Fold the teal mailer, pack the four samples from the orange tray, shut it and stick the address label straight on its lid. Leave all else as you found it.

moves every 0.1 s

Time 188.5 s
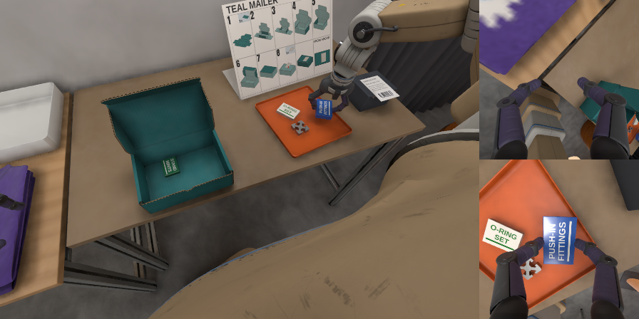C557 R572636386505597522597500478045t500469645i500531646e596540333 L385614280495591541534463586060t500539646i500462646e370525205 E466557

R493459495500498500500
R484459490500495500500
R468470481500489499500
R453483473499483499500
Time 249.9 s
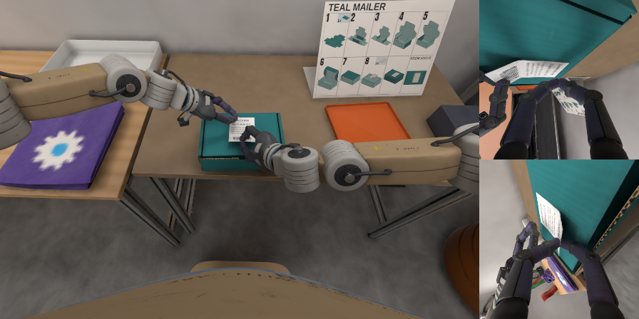C557 R503625341456556571501579438000t500495645i500506645e592571291 L495622363565567535461490591000t500505645i500495646e411558301 E501557

hold
hold
hold
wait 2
L499498499
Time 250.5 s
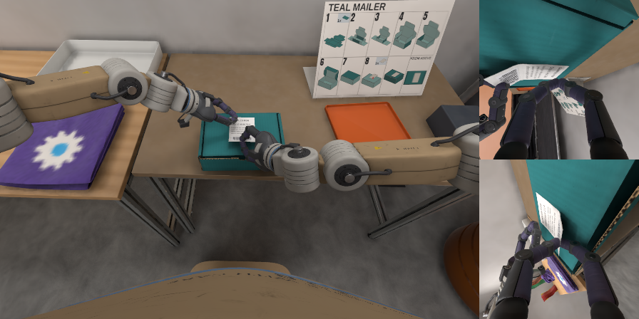C557 R503625341456556571501579438000t500495645i500506645e592571291 L495623363565567536460490591000t500505645i500495646e411558301 E501557

R499498499
hold
hold
R500499498
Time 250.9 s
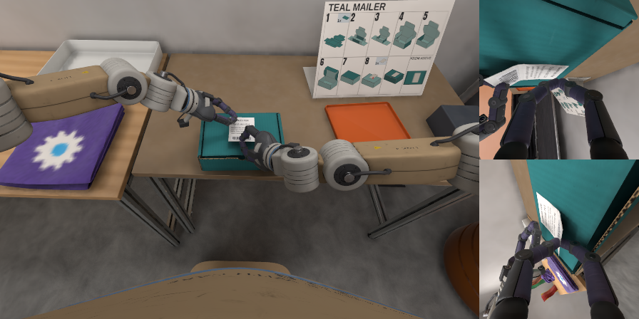C557 R502625341456556571501579438000t500495645i500506645e592571291 L495623363565567536461490591000t500505645i500495646e410558301 E501557

L500500499
L501504499
L501508498
L501509498
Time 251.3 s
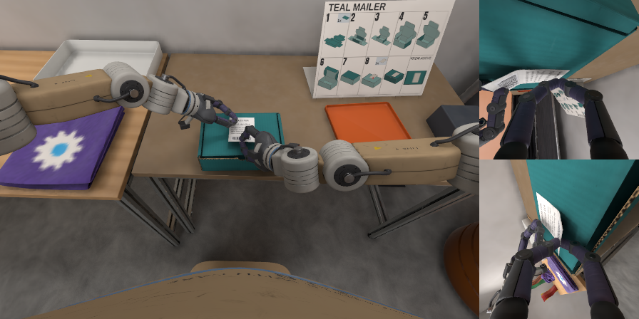C557 R502625341456556571501579438000t500495645i500506645e592571291 L495626363565567536461490591000t500505645i500495646e411559301 E501557

L500508498
L500506499
L500506499
L500506499
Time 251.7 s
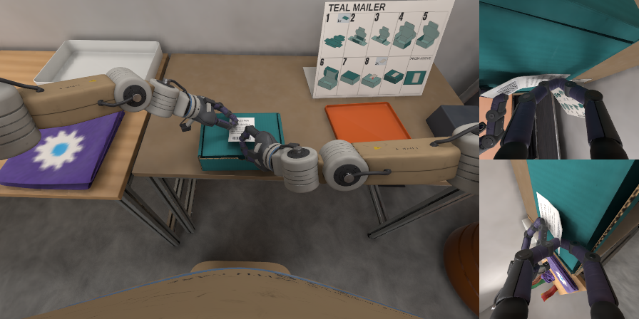C557 R503625341457556571501579438000t500495645i500506645e592571292 L495627364566566536461490591000t500505645i500495646e412561301 E501557

hold
hold
R500494503t500512494i500481490
R499489506500501499500t500499500i500499500 Li500537474
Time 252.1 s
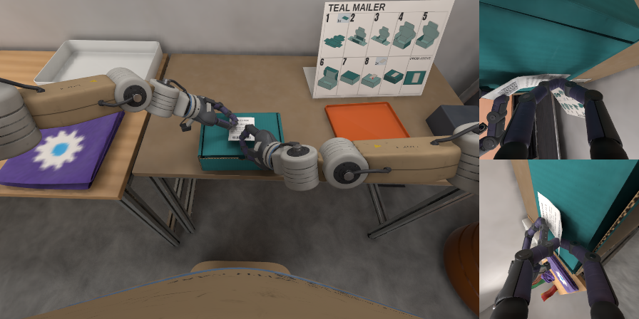C557 R502624342456556571501579438000t500495645i500506645e592571292 L495627364566566536461490591000t500505645i500495646e412561301 E501557

R497490505497501492500t500498500i500502500
R495495502495501485500t500496500i500504500
R494497502494501482500t500490500i500511500
R496498502493502480500t500488501i500514501e451505506
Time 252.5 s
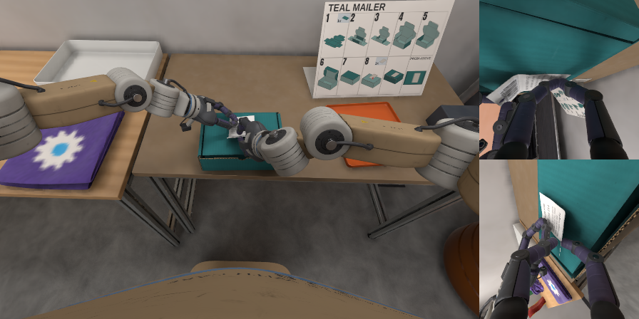C557 R501622343468566568513574434003t500490645i500510646e583572294 L495627364566566536461489591000t500505645i500496646e412561301 E501557

R497499501491503481500t500491501i500514501
R498499501491504482500i500510501
R497500500490504485500i500507500e448486504
R498499499489505489500i500503500e457467509
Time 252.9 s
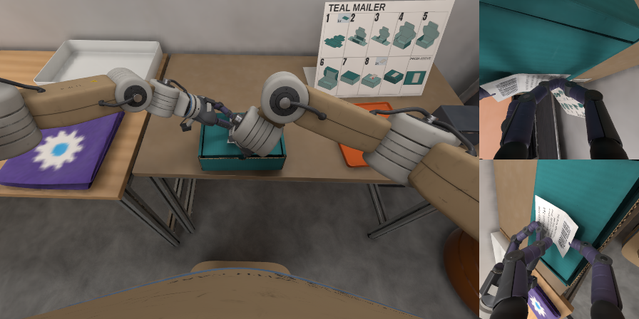C557 R500623344489581558528559424026t500481646i500524647e563570295 L496627364566566536461489591000t500505645i500496646e413561301 E501557

R501498500488506496500i500501500e474465510
R503498501489506503500i500499500e495476508
R504499500494503510500i500498500
R505499499500500514500i500497500e536507502
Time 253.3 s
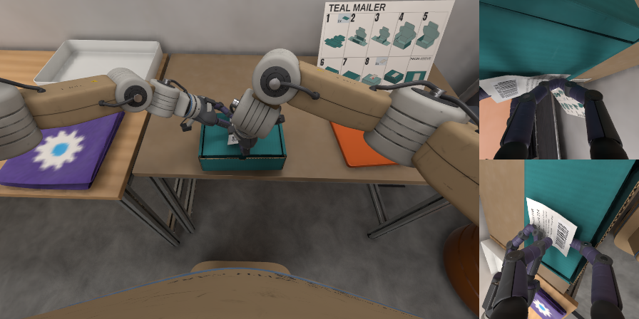C557 R501623344486586549519551416026t500481646i500524647e560562299 L496627364566566536461489591000t500505645i500495646e413561301 E501557

R506500498504498516500i500496500
R505500497507497517500i500496500
R504499497509498518500i500497500
R504499496510499518500i500498500
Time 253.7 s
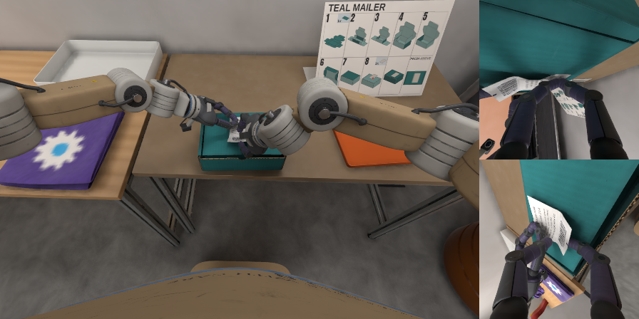C557 R501623344466575557508562422022t500481646i500520647e579569296 L495627364566566536461489591000t500505645i500495646e412561301 E501557

R504499496509499517500i500498500
R504499497508499515500
hold
R502498499503500504500
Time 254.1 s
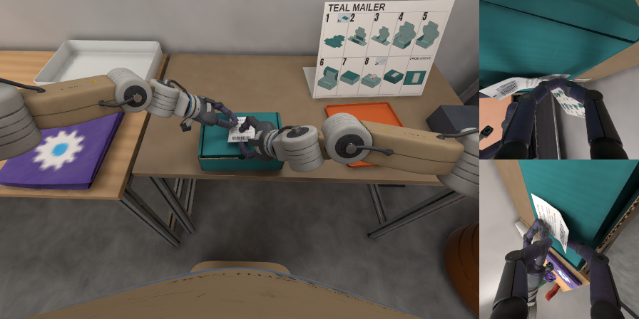C557 R502623343455564562498569428020t500481646i500518646e592574291 L495627364566566536460489591000t500505645i500496646e412561301 E501557

hold
hold
R501500498503500508500i500501500
R503501497506500515500
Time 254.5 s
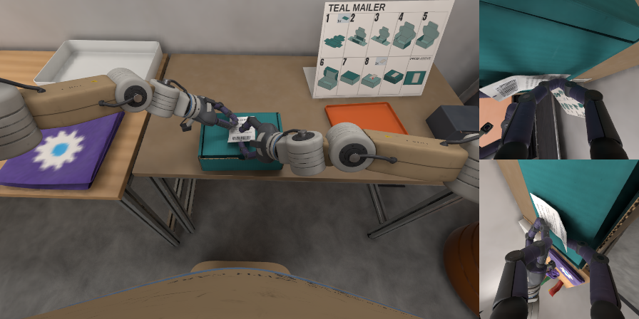C557 R502623343450558564492571430021t500481646i500518647e595575289 L496627364566566536461489591000t500505645i500495646e413561301 E501557

R504500498506501512500
hold
hold
hold
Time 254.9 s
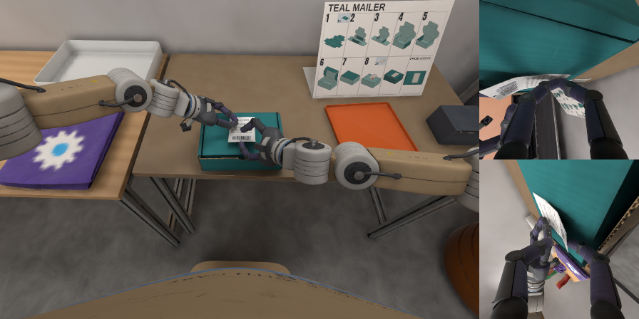C557 R503623343446552567486573433021t500481646i500519647e598578285 L495627364566566536460489591000t500505645i500495646e412561301 E501557

R501501497503500508500
R503502497505501514500
R504500498505501511500
R502499498503501505500
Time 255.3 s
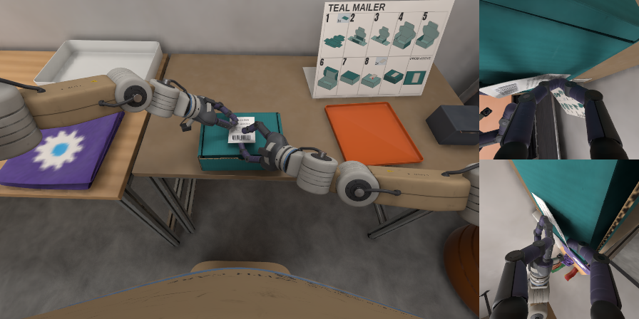C557 R503624342441541570476573437022t500481646i500520647e600582281 L495627364566566536460489591000t500505645i500496646e412561301 E501557

Ri500499500
hold
R500498499499500499500
R499497500495499492500
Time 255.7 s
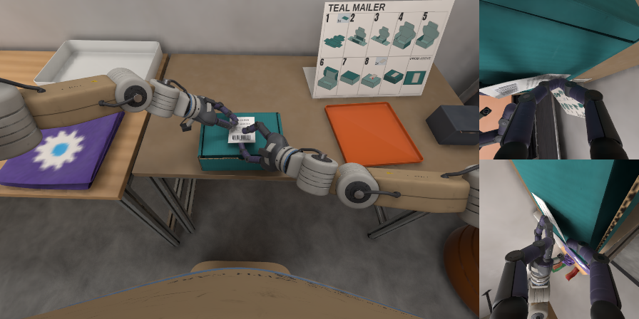C557 R503624342441542569476573436022t500481646i500520647e600582281 L495627364566566536460489591000t500505645i500496646e412561301 E501557

R498496500492498486500
R499496500494498489500i500499499
R500498500497499495500
R500499499
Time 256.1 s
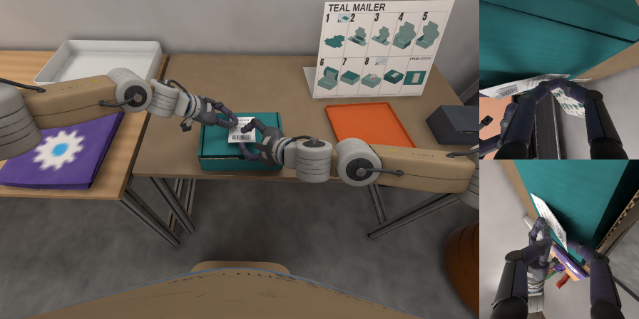C557 R503623342446554565487571431021t500481646i500519647e598577286 L496627364566566536461489591000t500505645i500495646e413561301 E501557

hold
R500498499499500499500
R498498500494499492500
R497498501490498486500i500501500
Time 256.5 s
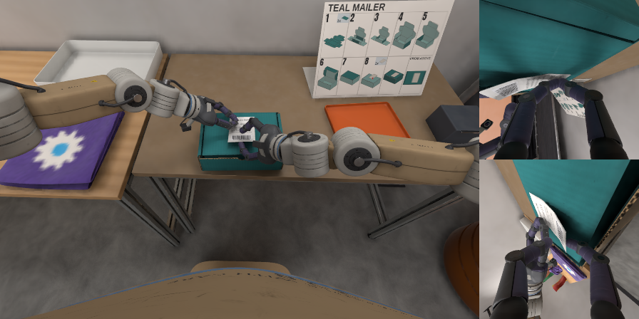C557 R502623343449561561492568427021t500481646i500518646e596575288 L495627364566566536460489591000t500505645i500496646e412561301 E501557

R499498502492499489500
hold
hold
R500498499500500499500
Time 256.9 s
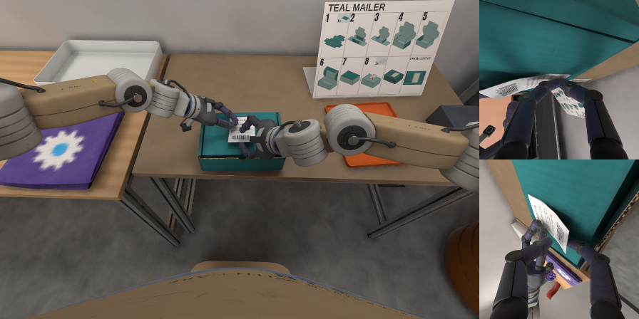C557 R503623343453567558497564423021t500481646i500519646e592571291 L495627364566566536460489591000t500505645i500496646e412561301 E501557

R500498499
R500499499
R500499498
R500499495499500499500
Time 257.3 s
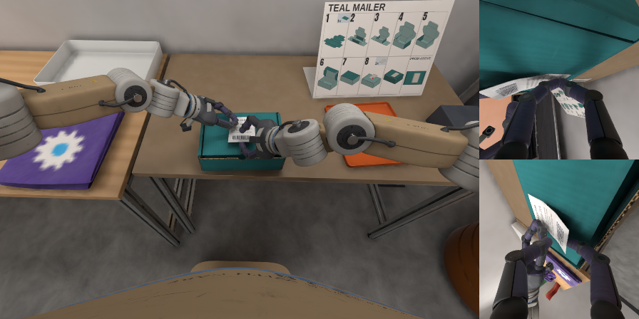C557 R503623342454567558498564423021t500481646i500519646e592571292 L495627364566566536461489591000t500505645i500496646e412561301 E501557

R500498491498500498500
R500497490497500498500
R499496489497500497500
R499496488495500497500
